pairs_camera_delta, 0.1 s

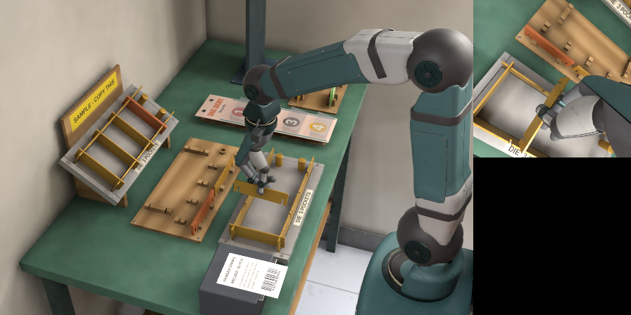R 71 60 1266, 53 80 29, -71 23 67, 0, tips 37 59 114, 21 48 122, 5 40 110. Camera 926, 0 -78 -63

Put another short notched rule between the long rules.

position x=+13 y=+12 z=-9 rotation rx=-0.4 ry=+2.4 rz=+1.4 thumb thumb_x=-6 thumb_y=-1 thumb_z=+1 index index_x=+0 index_y=+0 index_z=+0 middle middle_x=+0 middle_y=+1 middle_z=+0
